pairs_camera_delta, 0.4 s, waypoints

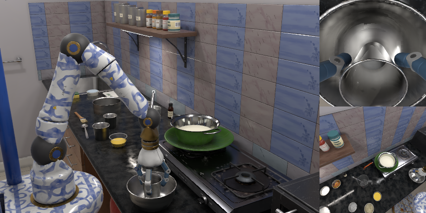R -29 278 1195, 2 95 31, 78 18 -60, 67, tips 0 -41 147, 36 21 147, -36 20 147. Camera 713, -2 -95 -31

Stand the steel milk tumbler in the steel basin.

position x=-1 y=-38 z=-13 rotation rx=+0.1 ry=+0.0 rz=-0.3 grip=+21 thumb thumb_x=+0 thumb_y=-10 thumb_z=+0 index index_x=+9 index_y=+5 index_z=+0 middle middle_x=-9 middle_y=+5 middle_z=+0
